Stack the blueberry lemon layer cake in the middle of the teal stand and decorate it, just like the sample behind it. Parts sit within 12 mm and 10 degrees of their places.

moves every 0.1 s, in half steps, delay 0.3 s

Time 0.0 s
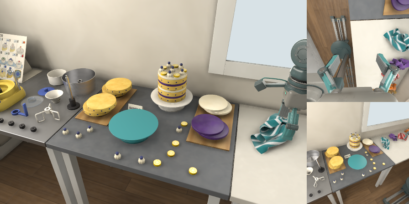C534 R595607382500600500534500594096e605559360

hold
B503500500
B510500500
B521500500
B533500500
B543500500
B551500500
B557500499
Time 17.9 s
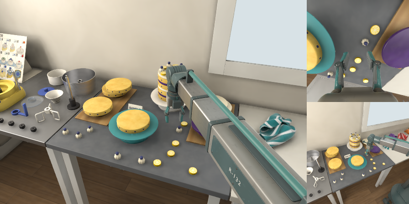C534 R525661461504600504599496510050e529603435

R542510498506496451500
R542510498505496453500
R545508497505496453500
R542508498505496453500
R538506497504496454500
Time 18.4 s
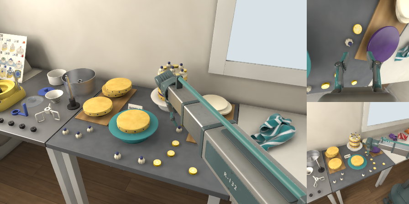C534 R534663461538592508591461512050e520609433

R532506499503496461500
R523504499502498474500
hold
R503500499
hold
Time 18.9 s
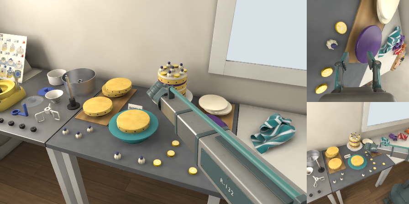C534 R542665460565575512574434513050e514619430

hold
R515510501
R529522504501500498500
R540530506
R540530506
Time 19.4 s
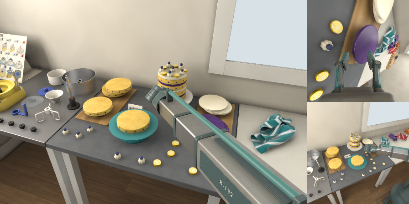C534 R543665460569571512570429513050e513621430

R529522504
R519510503
R508490502499500497500
R502472501501500494500
R500466500503500486500
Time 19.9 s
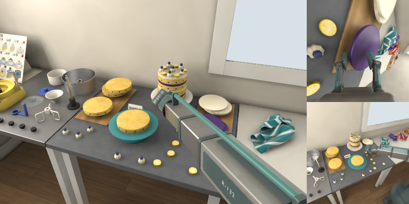C534 R550670461570570513569429512050e518626430

R498468499505500478500
R496476498506500467500
R496480500506500458500
R496482500508500452500
R494484499508500450500
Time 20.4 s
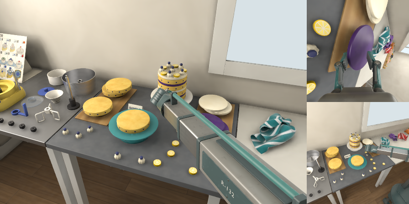C534 R551666461576564514563423511050e517625430

R494484499510500456500
R494488499508500464500
R496492498506500476500
R498496499
hold
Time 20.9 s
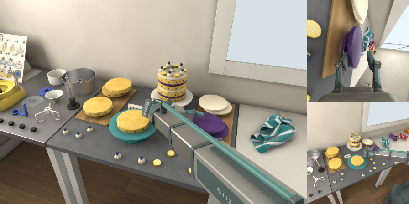C534 R550662461592535517535406506050e508635429

hold
hold
R500500500500500500461
hold
hold
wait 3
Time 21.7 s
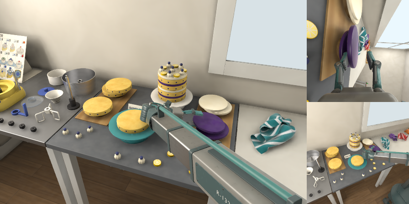C534 R550661461595528517527404505050e506639429

hold
hold
R498500499
R496500495499500497500
R488500489500500496500
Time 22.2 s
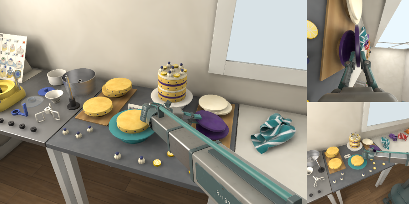C534 R550661461595528517527404505011e506639429

R477500479
R470500475
R470500475
R476500481
hold
hold
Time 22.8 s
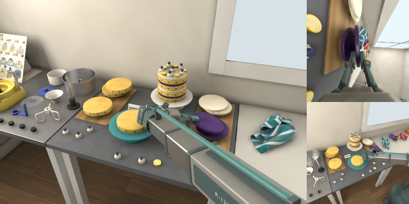C534 R546662458595526517526403505011e503640426

hold
hold
R500498500500500500526
hold
hold
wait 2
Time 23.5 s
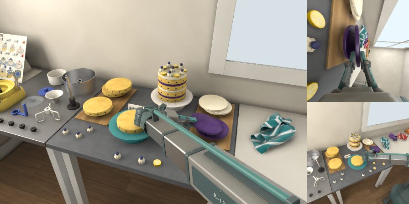C534 R544662456595526517526403505011e500640424

hold
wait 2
R498508499498500504500
R496522498498500512500
R496534500496500520500
R496542500496500525500
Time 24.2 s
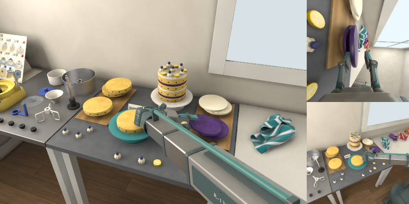C534 R544661456595526517526403504038e500640424

R497538501495500522500
R502530501
R512522504
R521518507
R525516509
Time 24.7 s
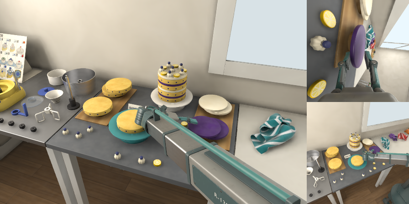C534 R543668456591538517537407507037e502640425

R521510507
R512498504
R505482503500500496500
R502468501502500492500
R502460501503500486500
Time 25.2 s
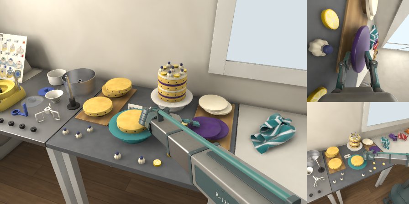C534 R547672457590540516540409507037e505642426

R503460499503500481500
R503466499504500480500
R502476501503500481500
R500486500
hold
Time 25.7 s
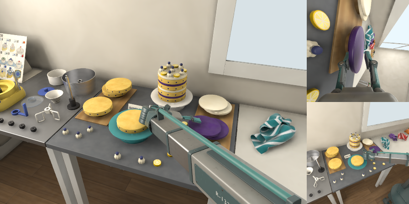C534 R547666457592534517534406506038e505640426

hold
hold
R500500500500500500475
hold
hold
hold
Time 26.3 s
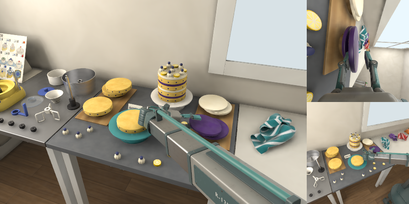C534 R548663457595526517526404505037e504641426

hold
hold
R500490500
R500476500
R497464501500498500500
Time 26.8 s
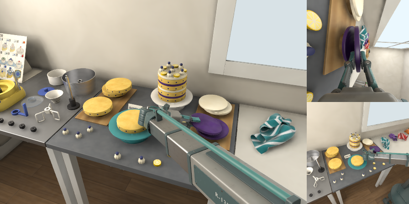C534 R548663457595526517526404505013e504641426

R491460500500496500500
R473460499500490500500
R450462500500484500500
R420462501501476498500
R395462501501470498500
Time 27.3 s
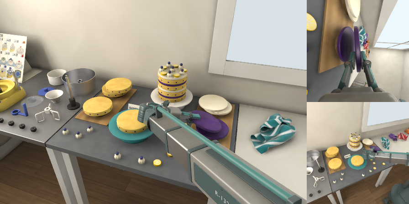C534 R547658457595527518526404506013e504637425

R378466499501466498500
R369468498501466498500
R365472498501468498500
R362474499501470498500
R360478498501472498500
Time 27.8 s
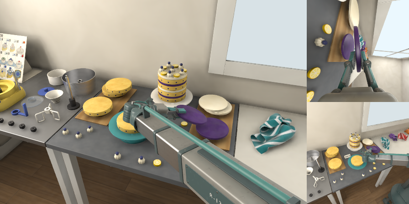C534 R528650457589527536525404510013e492630417

R361482496500474500500
R361486496500478500500
R361490496500480500500
R369494496501484498500
R379496497501486498500
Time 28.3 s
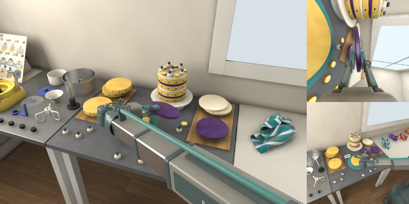C534 R499646457580527554522404515013e472626408

R400500497
R424502498502494501500
R452502497
R476500498
hold
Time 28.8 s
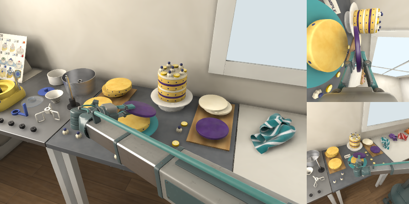C534 R474645457574526561520404517013e451625405

hold
R500500500
hold
R500502500
R498514499499498497500
R495528497
R494532499
R494530499501500498500
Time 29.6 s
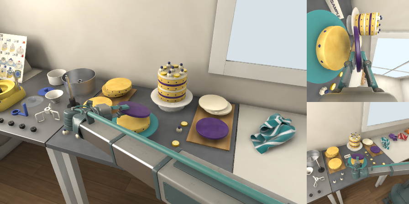C534 R469645456574527562521404517013e446626404

R496524498
R497522496
R497514496
hold
hold
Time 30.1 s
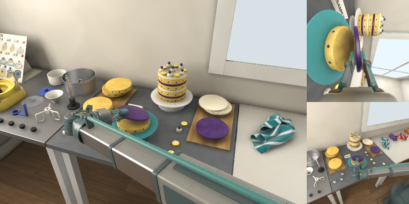C534 R468651456573526563519403517013e445631404

hold
R500500500500500500522
hold
hold
hold
hold
